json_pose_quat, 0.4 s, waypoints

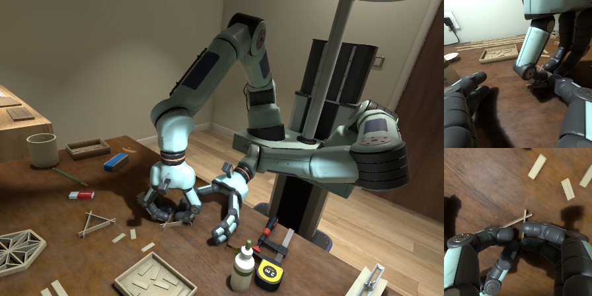R 672 -81 8, -1 5 -100, 49 -87 -5, 11, tips 0 -18 159, 15 15 156, -15 15 155. L 640 -13 28, 93 0 -36, -2 -100 -5, 120, tips 0 72 177, 15 -71 178, -15 -71 178. Camera 1030 318 472, -73 -54 -41, -63 76 12
{"right": {"position": [0.672, -0.081, 0.008], "rotation": [0.024, -0.967, -0.255, 0.000], "gripper": 0.011, "thumb": [0.000, -0.018, 0.159], "index": [0.015, 0.015, 0.156], "middle": [-0.015, 0.015, 0.155]}, "left": {"position": [0.640, -0.013, 0.028], "rotation": [0.017, -0.825, 0.023, -0.564], "gripper": 0.120, "thumb": [0.000, 0.072, 0.177], "index": [0.015, -0.071, 0.178], "middle": [-0.015, -0.071, 0.178]}}

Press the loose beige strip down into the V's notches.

{"right": {"position": [0.663, -0.075, -0.014], "rotation": [0.035, -0.967, -0.253, 0.009], "gripper": 0.020, "index": [0.015, 0.023, 0.167], "middle": [-0.015, 0.024, 0.169]}, "left": {"position": [0.640, -0.012, 0.021], "rotation": [0.029, -0.829, 0.034, -0.557], "gripper": 0.122, "thumb": [0.000, 0.073, 0.176]}}
